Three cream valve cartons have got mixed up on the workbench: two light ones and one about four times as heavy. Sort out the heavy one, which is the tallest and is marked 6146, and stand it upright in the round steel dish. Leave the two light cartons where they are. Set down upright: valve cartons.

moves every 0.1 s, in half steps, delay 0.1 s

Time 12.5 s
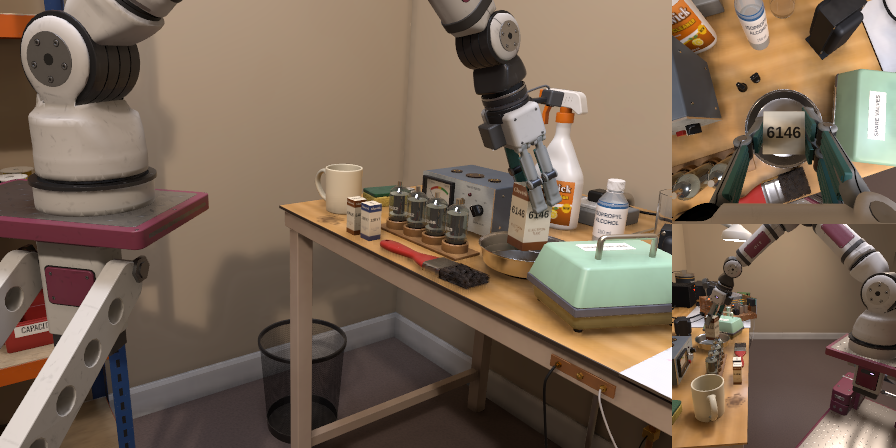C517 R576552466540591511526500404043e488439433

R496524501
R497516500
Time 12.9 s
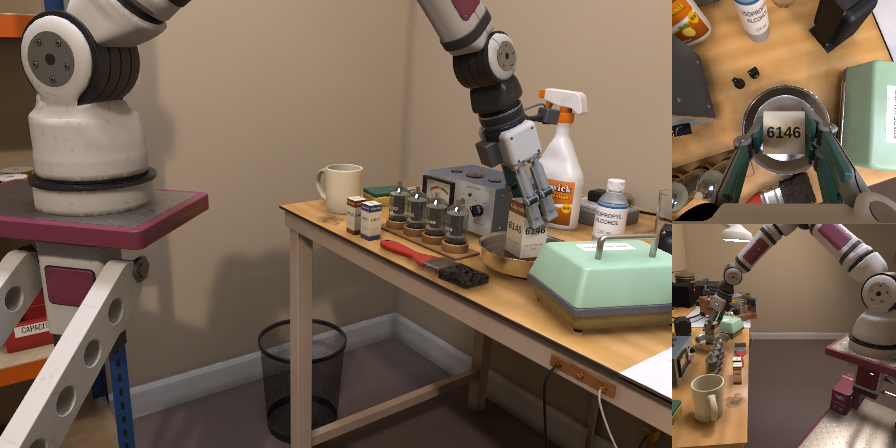C517 R576557466540591511526500404043e491442435

hold
R497498500500502500525
hold
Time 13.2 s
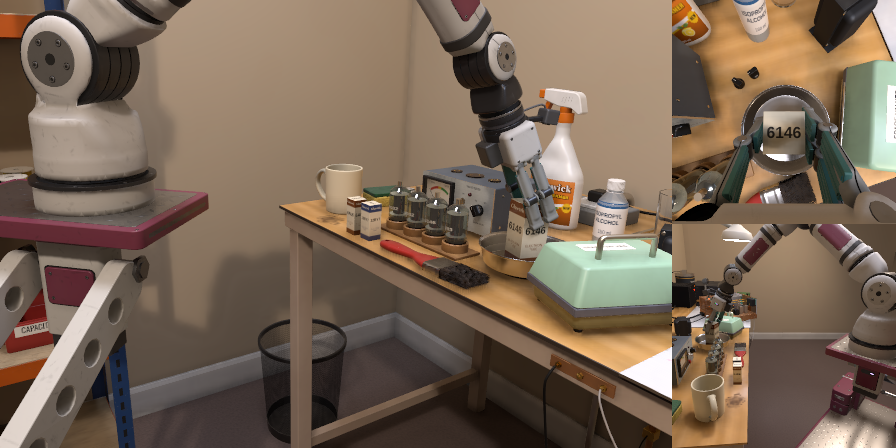C517 R576557466540591511526500404043e491442435

hold
hold
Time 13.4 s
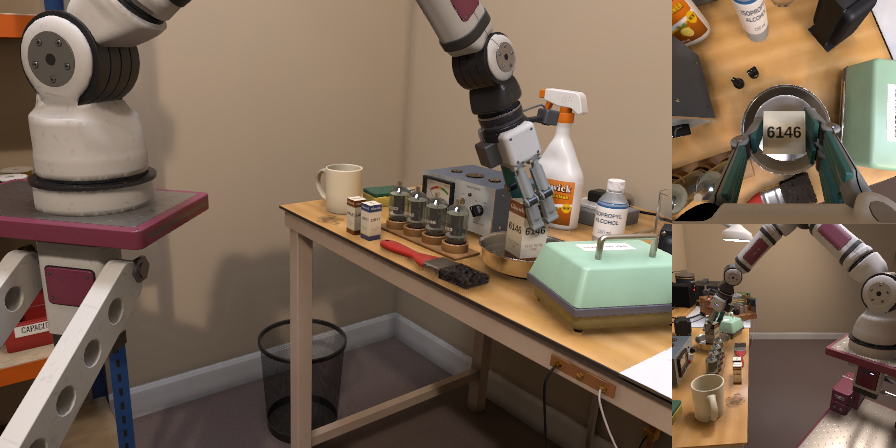C517 R576557466540591510525500403056e491442435

hold
hold
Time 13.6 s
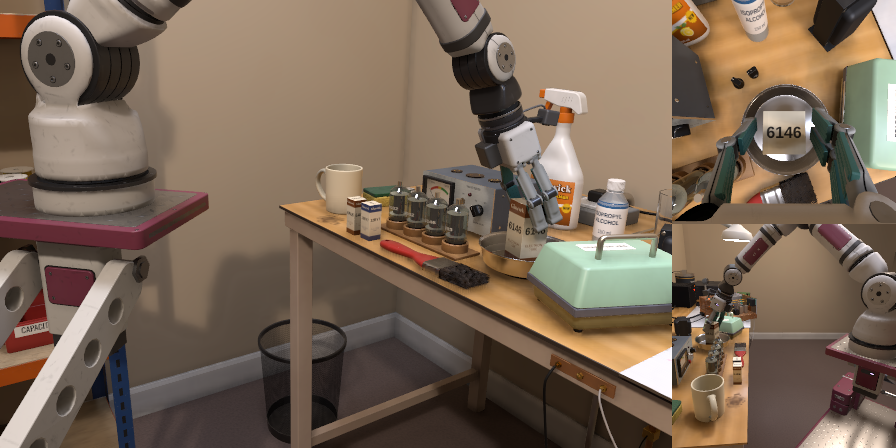C517 R576557466540591510525500403068e491442435

R494486499500500500513
R486468496
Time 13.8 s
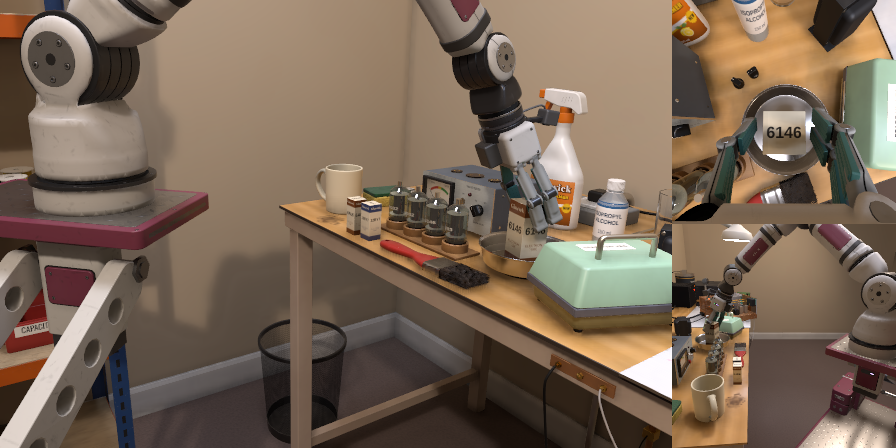C517 R576557466540591510525500403068e491442435

R477446493500500500540
R468428490500500500533
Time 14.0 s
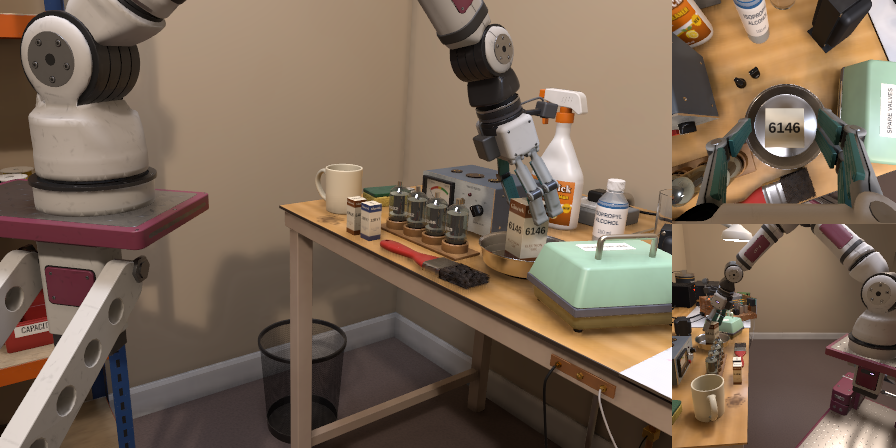C517 R574553466540591510525500403085e489440435

R464418491500498500528
R463420489
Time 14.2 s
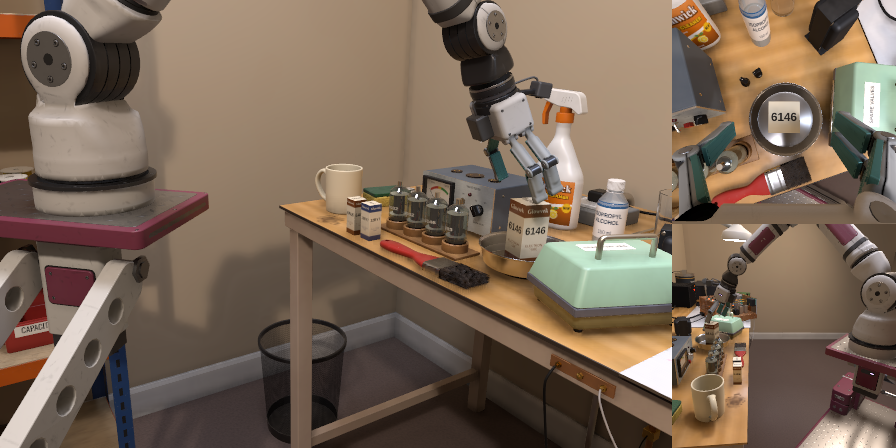C517 R570545465540591510525500403120e484435433

R467430491
R474446493
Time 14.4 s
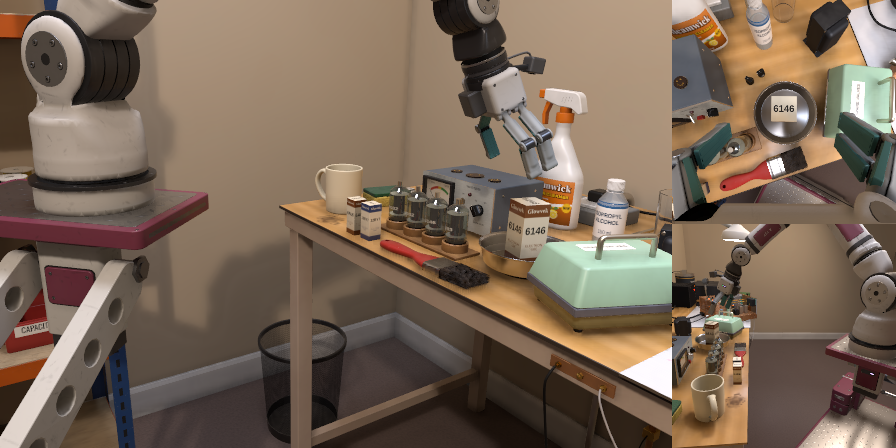C517 R567537464540591511526500403120e478429431

R485464497
R493484498
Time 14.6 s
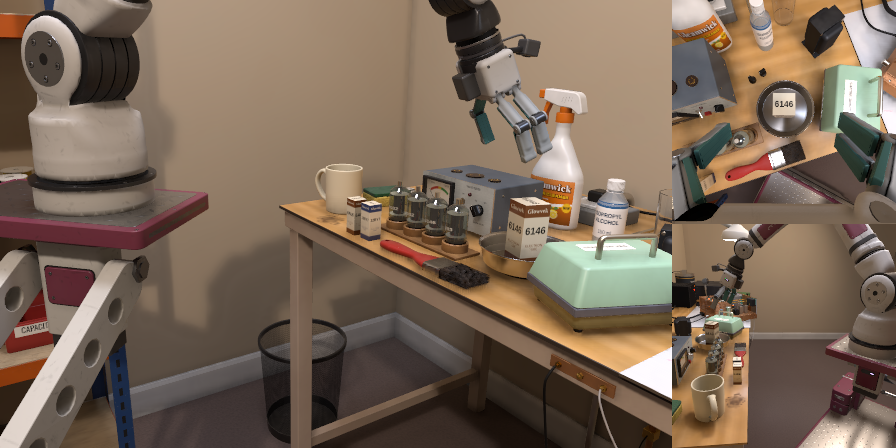C517 R564532463540591511526500403120e473426430

hold
hold
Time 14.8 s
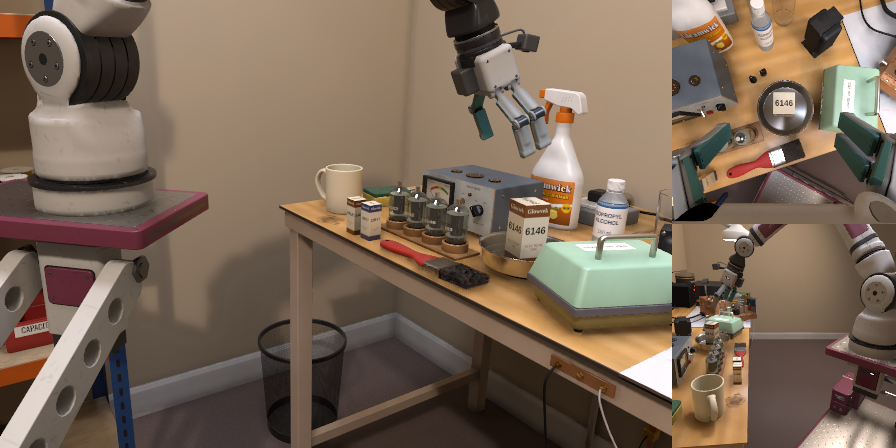C517 R564531463540591511526500403120e472425429

hold
hold
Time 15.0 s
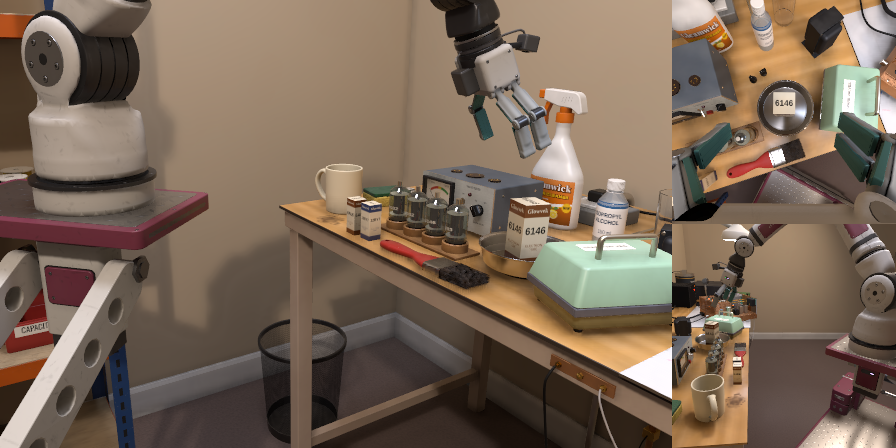C517 R564531463540591511526500403120e472425429

hold
hold
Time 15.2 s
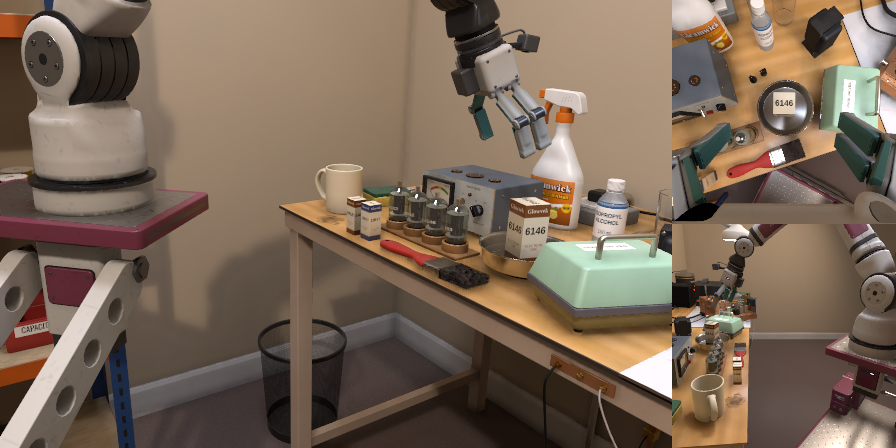C517 R564531463540591511526500403120e472425429

hold
hold
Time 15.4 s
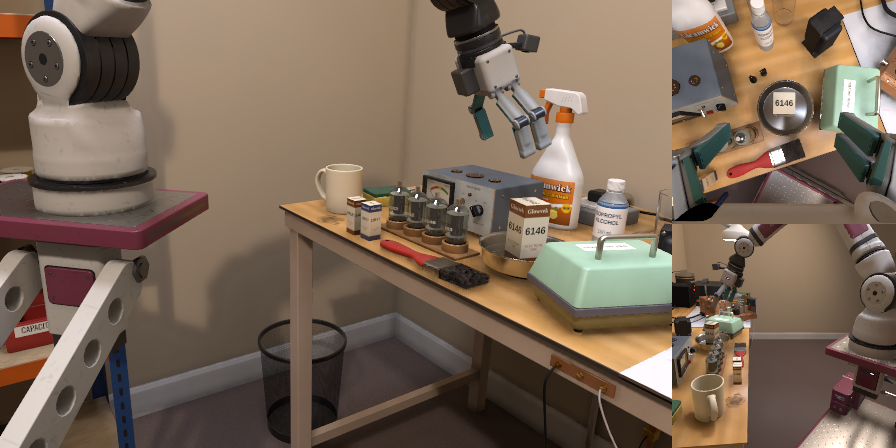C517 R564531463540591511526500403120e472425429

done
